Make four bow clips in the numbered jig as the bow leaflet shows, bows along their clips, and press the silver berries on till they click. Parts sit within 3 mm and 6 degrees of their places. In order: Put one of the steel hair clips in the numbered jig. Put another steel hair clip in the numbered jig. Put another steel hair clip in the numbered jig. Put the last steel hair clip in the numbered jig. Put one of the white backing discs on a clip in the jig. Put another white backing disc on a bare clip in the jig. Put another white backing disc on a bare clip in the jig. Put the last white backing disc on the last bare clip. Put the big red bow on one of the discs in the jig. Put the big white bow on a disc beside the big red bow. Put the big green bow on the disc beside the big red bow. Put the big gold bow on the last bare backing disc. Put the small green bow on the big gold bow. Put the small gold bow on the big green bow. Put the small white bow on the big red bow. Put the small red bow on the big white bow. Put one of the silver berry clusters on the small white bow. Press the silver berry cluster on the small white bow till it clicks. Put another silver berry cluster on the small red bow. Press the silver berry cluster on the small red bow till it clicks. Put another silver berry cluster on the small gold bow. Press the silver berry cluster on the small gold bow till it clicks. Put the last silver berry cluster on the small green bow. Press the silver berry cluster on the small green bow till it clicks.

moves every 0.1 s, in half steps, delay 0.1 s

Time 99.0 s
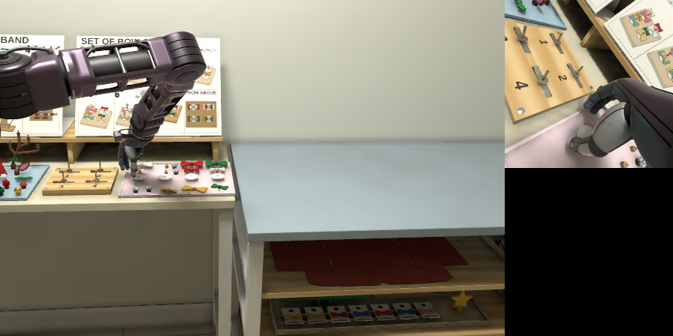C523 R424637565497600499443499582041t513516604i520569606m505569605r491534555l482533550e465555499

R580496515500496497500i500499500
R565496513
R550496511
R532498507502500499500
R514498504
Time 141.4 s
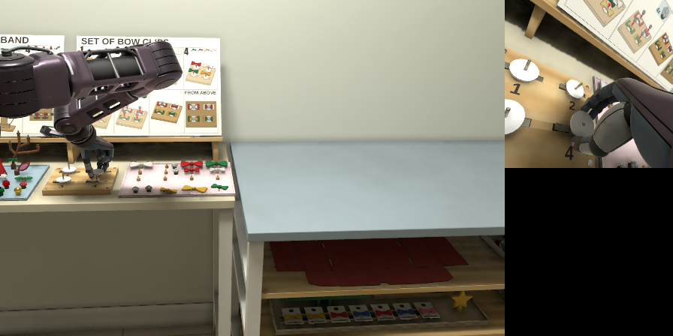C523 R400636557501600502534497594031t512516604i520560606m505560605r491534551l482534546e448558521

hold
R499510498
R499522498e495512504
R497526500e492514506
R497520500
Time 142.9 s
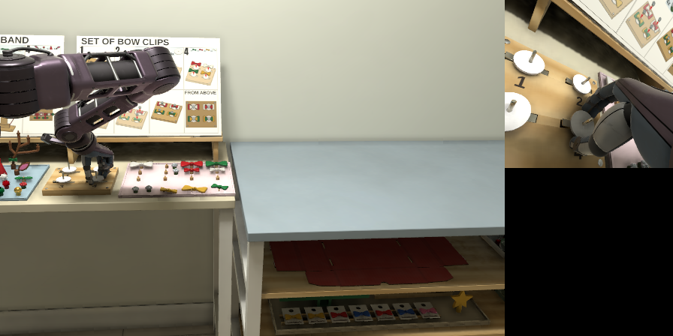C523 R400640558501600502534498594039t513513605i520565606m505564605r491534551l482534546e447561522

Rt500496500r500499503l500499502
Rr500500502l501499502
Rt500496500r500500502l501499502
Rl500500501
Rl500500501
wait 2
R503476500t500511500i500489500m500488500
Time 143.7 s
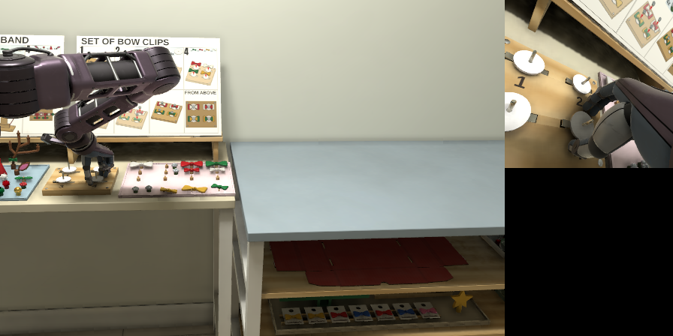C523 R400640558501600502534498594043t513511605i520567606m505567605r491533555l482533550e447561522

R514454504t500512500
R541442515503496500500t500512500i500493500m500495500
R568452527504492499500t500505500i500496500m500497500
R590474534507488499500t500501499i500497499m500498499e561482426
R601494538507486499500t500507497i499494498m500493498r500500499l500500499e564518414
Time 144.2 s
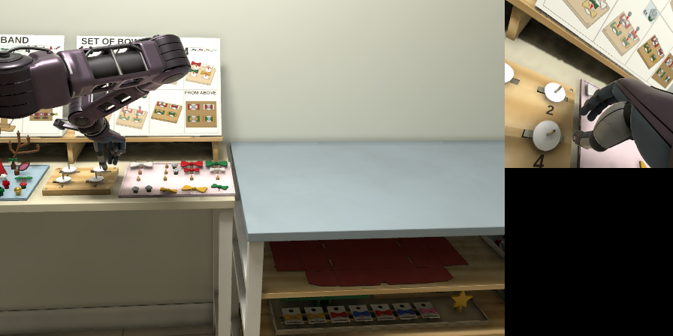C523 R412630563501600505529495596020t513523605i520555606m505556605r491534555l482533550e457553512

R607506539507484499500t500501500i500500499m500499500r500500501l501500500e557528415
R607506539509484498500i500502501m500501501
R606504540510484500500r500500501l500500501e530510445
R606504540510482500500
R606506540510484500500
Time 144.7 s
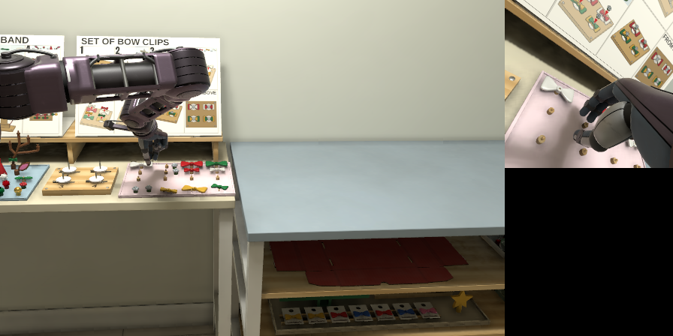C523 R438632573500599512515488598019t513524605i520555606m505555605r492533556l482533550e467557496

R602508543509484498500e507506489
R589512548507488499500
R570514554506492501500
R539512554504496499500
R515512547
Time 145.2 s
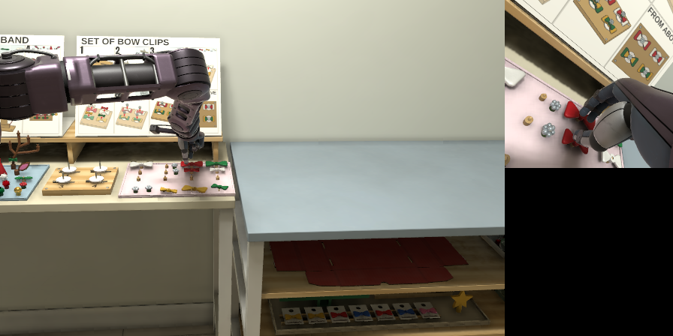C523 R458635585499599517506483598019t513524605i520555606m505555605r492533556l482533550e464557501

R502510527
hold
hold
hold
hold
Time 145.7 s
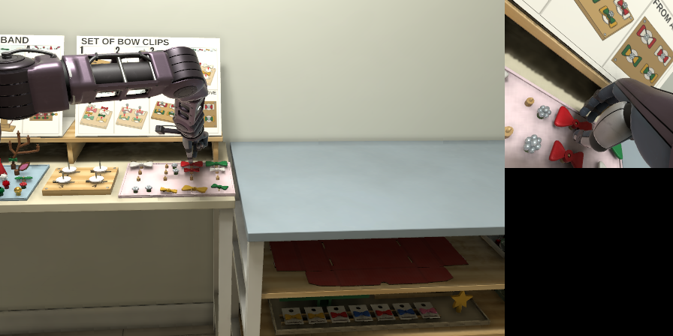C523 R459636589500599517506483598019t513524605i520555606m505555605r492533556l482533550e462558505

R497504505499488498500
R496508511499476498500
R498508517500476497500
R497510515500484497500
R495512509494490499500
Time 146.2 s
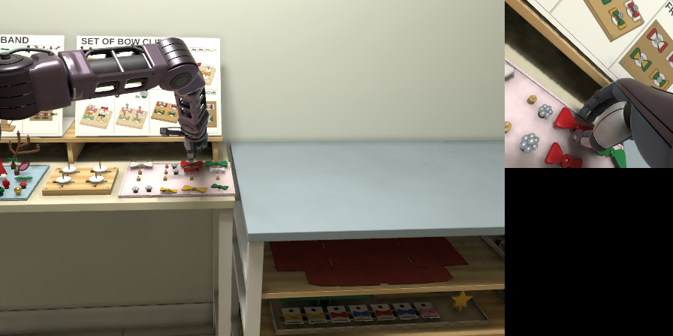C523 R459639592498599517492483598019t513524605i520555606m505555605r492533556l482533550e457555512

R495512504489496499500
R498512501486500499500
R498510501487502497500
R500506500492502499500
hold
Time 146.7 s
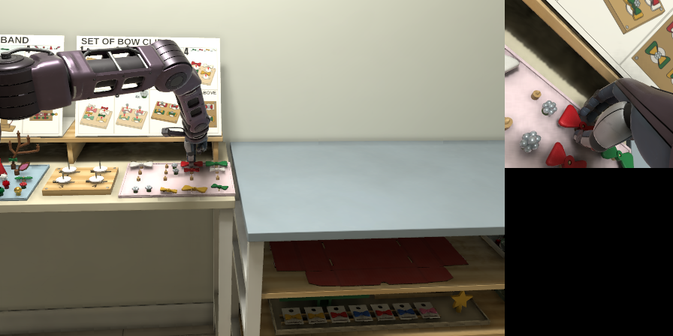C523 R458642592499600507490493599019t513524605i520555606m505555605r492533556l482533550e454557516

hold
hold
Rt500506500i500494500m500495500
hold
Rt500506500i500493500m500495500
Rt500500499i500493500m500494500
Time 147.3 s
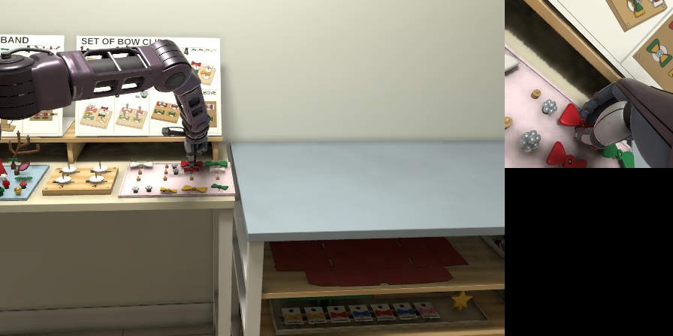C523 R459642592499600507491493599011t513527605i520551606m506551606r492533556l482533550e453557516

Rt500504499i500497499m500498499r500500499l501500499
Rr500500498
R497494497l500500498
R499480496r500500498
R500472490
